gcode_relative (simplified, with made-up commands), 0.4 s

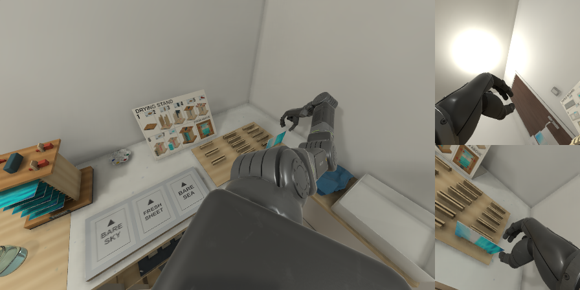R -33 -826 149, 0 0 -100, 86 -50 0, 30, tips 15 24 124, 24 69 125, 6 69 126, -10 41 66, -22 39 59. L 436 532 205, 98 18 0, -3 15 -99, 13, tips 15 -33 124, 24 -61 126, 6 -61 125, -10 -40 66, -22 -39 60. Base. Head -63 46. Camera 24 -74 667, 32 -62 -72, -89 -45 0

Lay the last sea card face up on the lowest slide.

T1 G91 G1 X2.6 Y-2.2 Z-29.9 A0.0 B0.0 C0.0 S15.8
T1 M100 (thumb) 0.0 7.7 0.0
T1 M100 (index) 0.1 -6.8 -0.3
T1 M100 (middle) 0.0 -10.2 -0.9
T2 G91 G1 X0.0 Y0.0 Z0.0 A0.0 B0.0 C0.0 S12.8
